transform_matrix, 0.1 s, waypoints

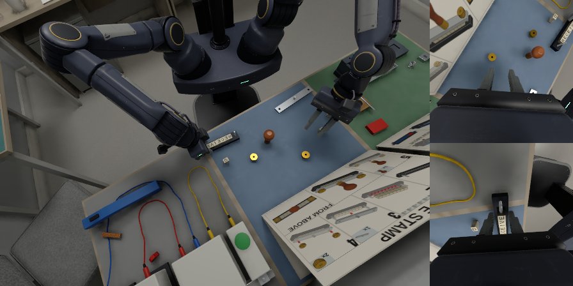R 448 -143 32, -10 28 -96, -97 -25 3, 32. L 496 199 98, 24 -40 -88, -72 -69 11, 32. Camera 734 -87 705, -40 -3 -92, 18 98 -12
right matrix: 0.227 -0.969 -0.096 0.448 -0.928 -0.245 0.279 -0.143 -0.294 0.026 -0.955 0.032; gripper: 0.032
left matrix: 0.653 -0.718 0.241 0.496 -0.608 -0.687 -0.399 0.199 0.452 0.115 -0.885 0.098; gripper: 0.032

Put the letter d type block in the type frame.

right matrix: 0.227 -0.969 -0.096 0.449 -0.928 -0.245 0.279 -0.144 -0.294 0.025 -0.955 0.043
left matrix: 0.652 -0.721 0.234 0.496 -0.611 -0.683 -0.401 0.199 0.449 0.119 -0.886 0.098
